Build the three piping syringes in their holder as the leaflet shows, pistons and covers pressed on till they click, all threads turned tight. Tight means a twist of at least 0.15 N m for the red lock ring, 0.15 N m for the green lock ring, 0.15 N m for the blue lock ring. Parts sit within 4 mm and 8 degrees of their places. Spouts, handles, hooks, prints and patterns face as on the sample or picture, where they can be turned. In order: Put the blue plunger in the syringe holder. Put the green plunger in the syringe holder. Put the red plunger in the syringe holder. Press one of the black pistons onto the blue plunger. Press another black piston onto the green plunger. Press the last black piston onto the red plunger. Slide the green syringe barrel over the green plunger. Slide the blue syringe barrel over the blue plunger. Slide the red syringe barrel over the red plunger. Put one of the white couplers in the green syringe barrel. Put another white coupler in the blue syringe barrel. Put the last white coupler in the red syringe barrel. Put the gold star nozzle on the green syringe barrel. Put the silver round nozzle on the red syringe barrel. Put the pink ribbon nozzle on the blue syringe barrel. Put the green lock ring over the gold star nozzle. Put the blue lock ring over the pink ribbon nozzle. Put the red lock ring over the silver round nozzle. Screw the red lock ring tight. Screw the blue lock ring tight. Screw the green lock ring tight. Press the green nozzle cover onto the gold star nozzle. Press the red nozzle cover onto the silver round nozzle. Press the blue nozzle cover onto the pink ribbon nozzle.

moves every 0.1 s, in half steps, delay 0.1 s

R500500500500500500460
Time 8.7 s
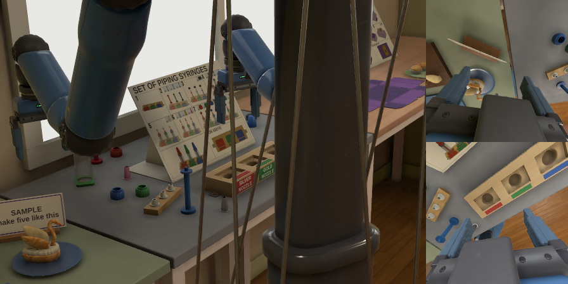C519 R513630665500600501587500548094e542597594 L399629606500600500588500548094e439595541

R493502492504500501460 L503496503506506499500
R484504480509500504460 L510488508516516501500
R470508459511496506500 L515484514528528502500
R454512439510492508500 L518480518538538504500
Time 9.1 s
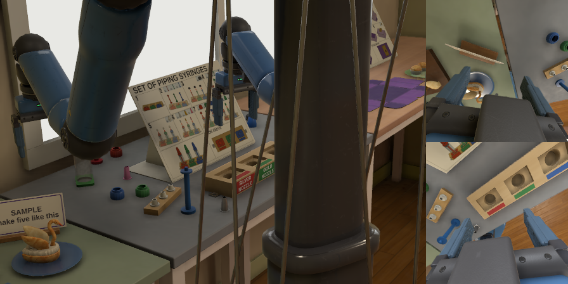C519 R510631662498600505587499549087e542599591 L400627608500600508591497540094e439596539

R440516421507490506472 L520478519543542509500
R431518411502490502500 L520476519546542512500
R428522410502488502500 L518478518540536513500
R428524410503488503500 L517480518530528511500
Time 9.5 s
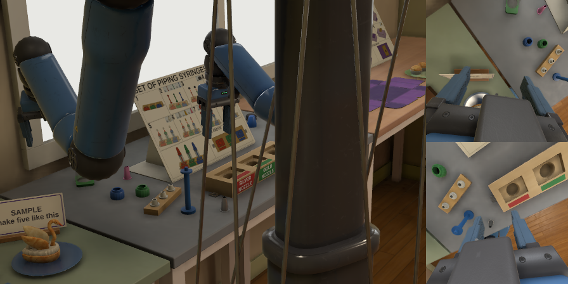C519 R497635644494599509583500555052e542604578 L405622612500592540600496509094e444602529

R431526413505488505500 L512486513517516506500
R436528420507490506500 L505494505507506504500
R452528438505494505500
R472524461502496502500
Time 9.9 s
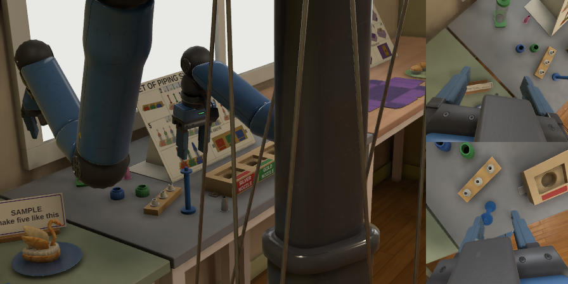C519 R482641626490599513579499562052e542608567 L407620614501586550600500498094e446605525

R486516481
R495508495
hold
hold
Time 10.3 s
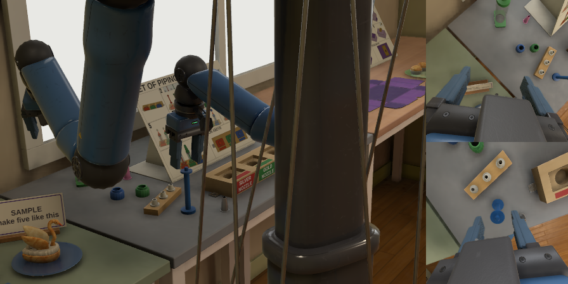C519 R479644622490599513578500563052e543608564 L407620614501586550600500498094e447605525

R500502500
R500514498
R500526498
R500532500502500502500
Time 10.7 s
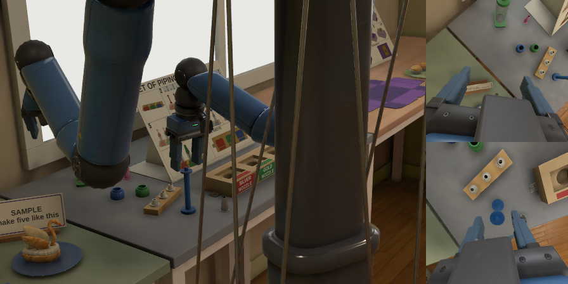C519 R479647622490599513578500563052e543609563 L407620614501586550600500498094e447605525

R500528500502500502460
R500516500500500500460
R500504500500500500460
hold
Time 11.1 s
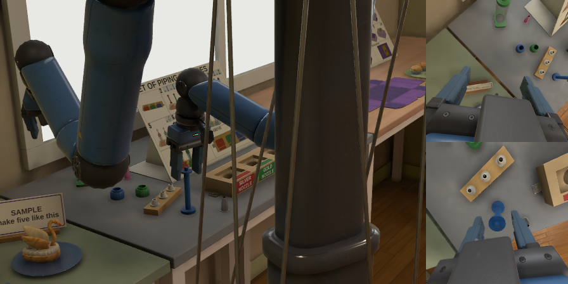C519 R479651622489598514578500563038e544609563 L407620614501587550600500498094e447605525

R500500500500500500462
hold
R500496500 L498500500498498500460
R502482500 L485504505492496498460
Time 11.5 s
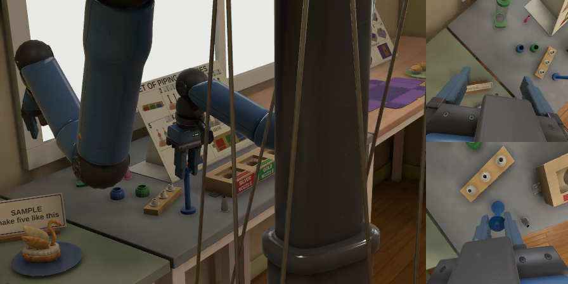C519 R479651622489598514578500563027e544609563 L407620614501587550600500498094e447605525

R505464505500502500500 L466508513482494498460
R517446524500504500500 L442512522466490499500
R533438546500506500500 L428514527453484498468
R550448570500508500500 L440510524462486498500
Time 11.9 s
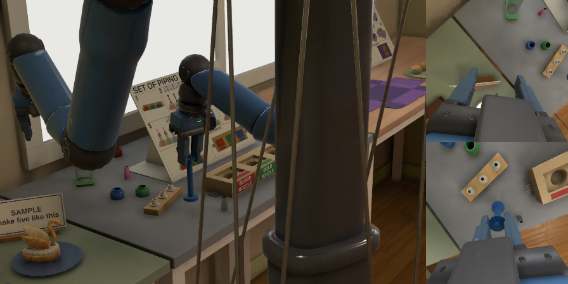C519 R482642625489598514579500561027e543608564 L397622617500595533600499504063e440599534

R563462588500512498500 L458506515475492501500
R570476593500514498500 L480502508489496502500
R574486592500512500500 L496498501
R574494592500512500500
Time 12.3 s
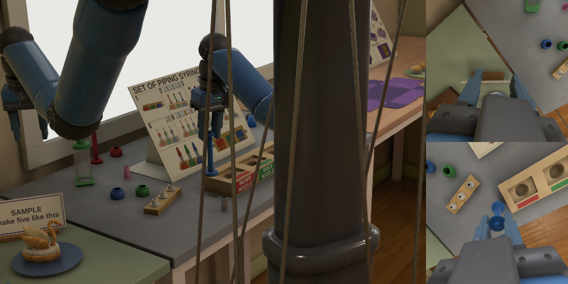C519 R498634647490599514585501553027e543605576 L389624620499599517599499510052e433589547

R572498594500514498500
R571500596502514498500
R571502596502514500500
R571502596500514500500
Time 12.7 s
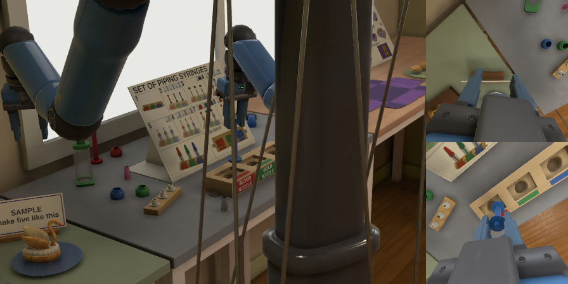C519 R514634668492599515590501544027e545601588 L389624620498599517599500511052e433589546

R571502596500512500500
R572502594502512498500
R570504591502512498500
R565506586502510500500
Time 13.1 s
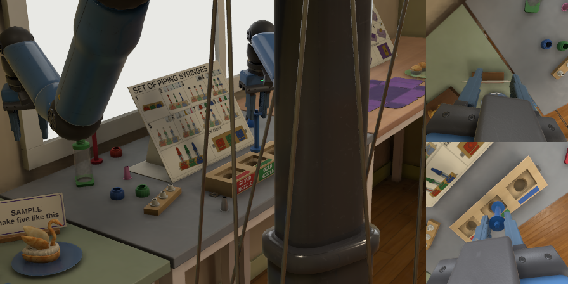C519 R528635687494599516593500537027e548595600 L389624620498599517599500511052e433589546

R555510576502508500500
R537514553
R518516529
R506510510
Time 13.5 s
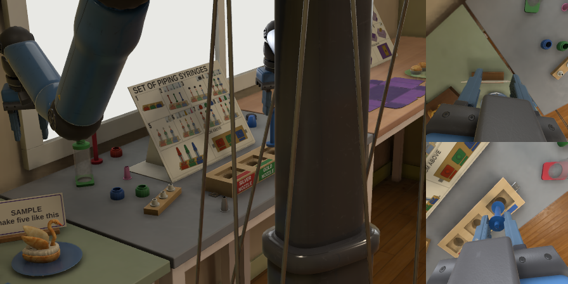C519 R539638702494598516595500532027e552584613 L389624620498599517599500510052e433589546

hold
hold
R498500500
hold
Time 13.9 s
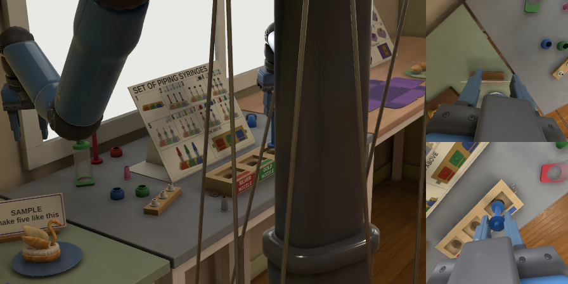C519 R539639702494598517595500532027e552584613 L389624620498598517599500511052e433589546

R500500500
hold
R500508498
R502514500
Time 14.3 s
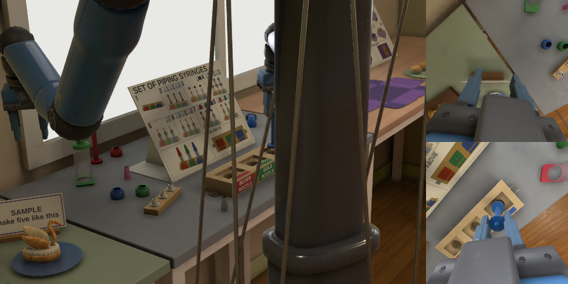C519 R539639702494598517595500532027e552584613 L389624620498599517599500510052e433589546

R502518500
R500518500
R500520500
R500520500
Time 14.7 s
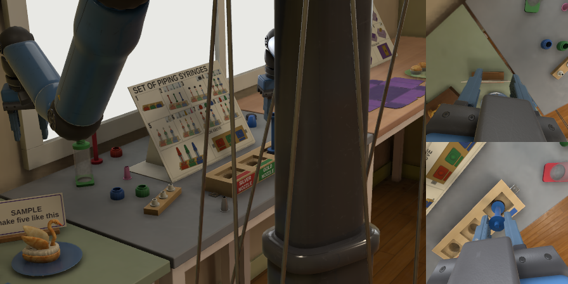C519 R539644702494598517595500532027e552584613 L389624620498599517599500511052e433589546

R500518498
R500516498
R500512500
R500510500
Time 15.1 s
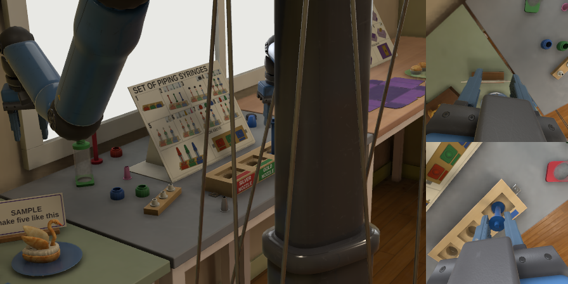C519 R539647702494598517595500532027e552584613 L389624620498599517599500510052e433589546

hold
hold
R500502500498500500519
hold
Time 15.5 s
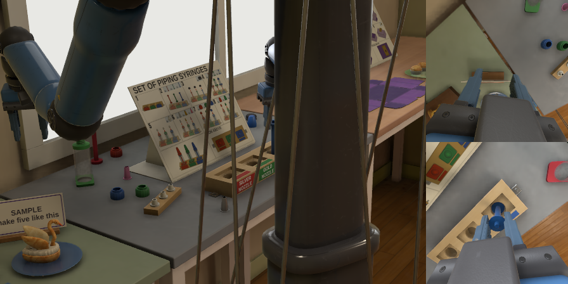C519 R539648702494598517595500532027e552583614 L389624620498598517599500511052e433589546

hold
R500502498500500500500
hold
hold
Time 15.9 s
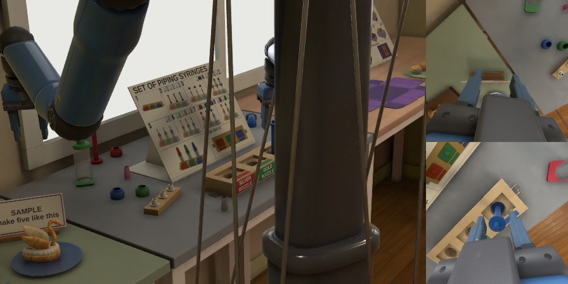C519 R539649702495599516595500532046e552584614 L389624620498599517599500510052e433589546

R500488500500500500506
R500472500
R497452503503500503500
R490432510509496504500
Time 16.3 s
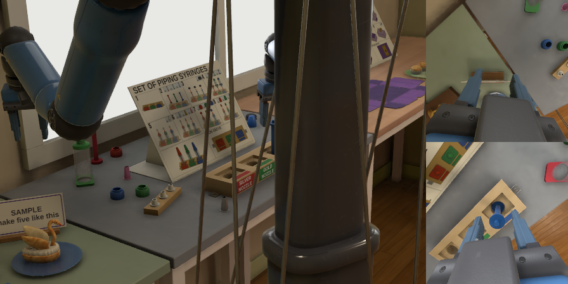C519 R539644702494598517595500532052e552584613 L389624620498599517599500510052e433589546

R482432515511496505500
R480448516509496504500
R485470513
R492488507
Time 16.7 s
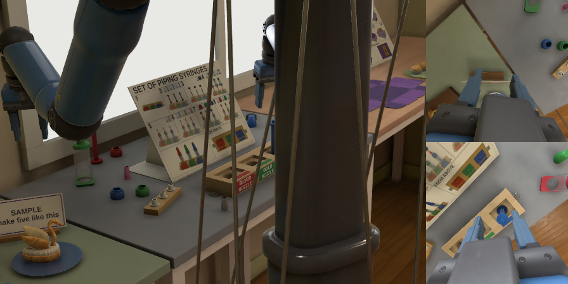C519 R535632705491597524594500535052e552584613 L389624620498598517599500511052e433589546

hold
hold
hold
hold
hold
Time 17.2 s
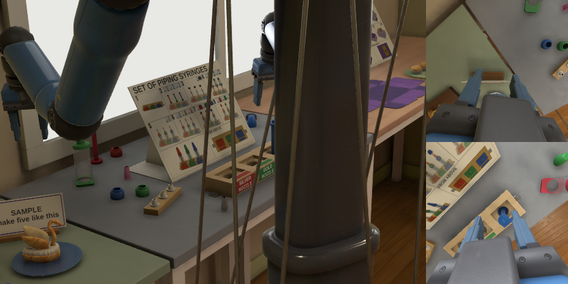C519 R535631706491597524594501535052e551583614 L389624620498599517599500510052e433589546

hold
R500498498
hold
hold
B500499500
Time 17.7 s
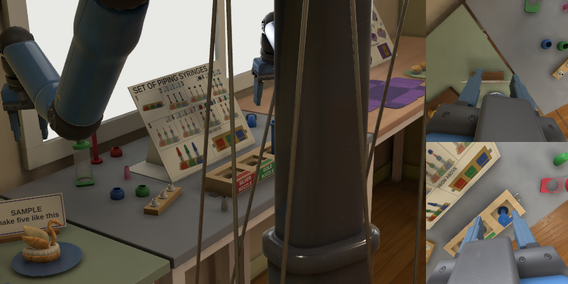C519 R535631706491597524594501535052e551584613 L389624620498599517599500511052e433589546

B500492503
R502500500 B500479508
B501465512
R511504506500500502500 B501456514
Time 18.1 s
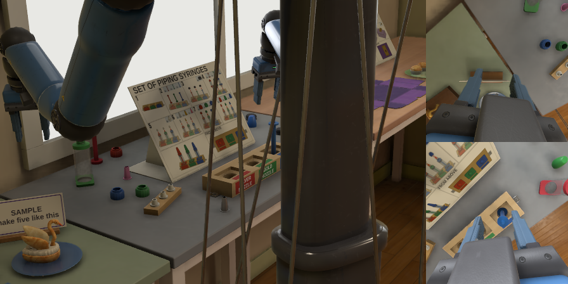C519 R535630708491597524593500536052e554584616 L391624620499598517599499512052e436589547

R513506507 B501455514
B501461513
B501473510
B500488505
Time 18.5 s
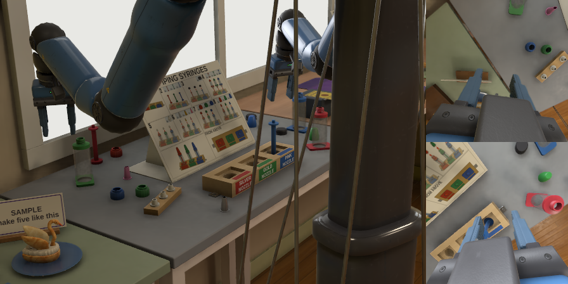C519 R546632720488597523592502540052e565584627 L406623626497599517599501516052e450589553

B501498502
B504498503
B507492505
B510485507
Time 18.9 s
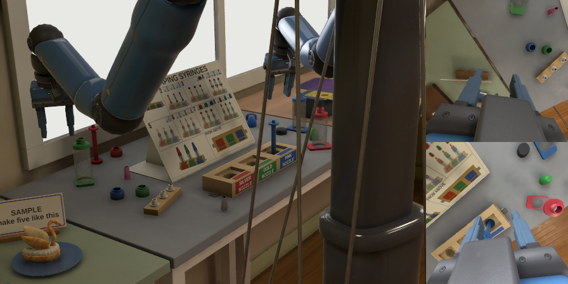C519 R542630720489597523591500541052e567584630 L403624624498598517598499517052e453589555

B513480508
B516475510
B519472512
B522470515
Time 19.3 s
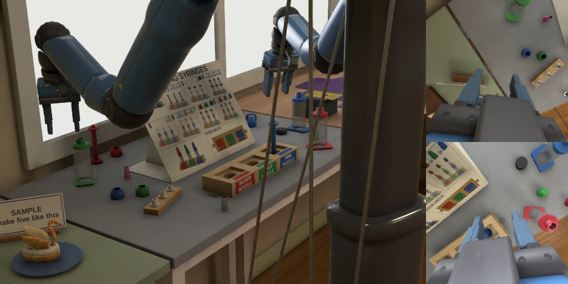C519 R543631731488597523590501544052e568584639 L407624632497599517598500520052e455589561

B524468517
B526465518
B527463519
B529460519
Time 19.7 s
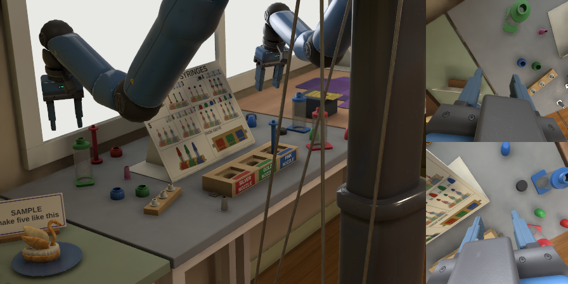C519 R537630747487597522587500549052e568584657 L406624641496598517597500525052e460589573

B530458520
B531456521
B532456522
B533456522
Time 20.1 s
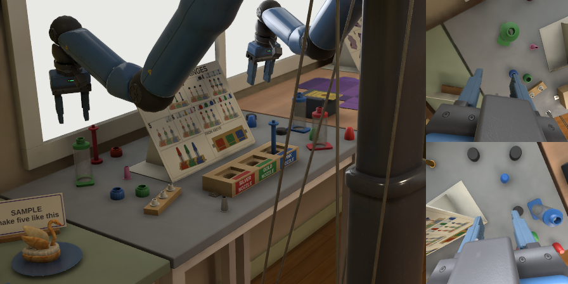C519 R531631772485597521584501555052e567584685 L408624656495598516595500532052e466589594

B532457522
B532457522
B531457521
B530458520
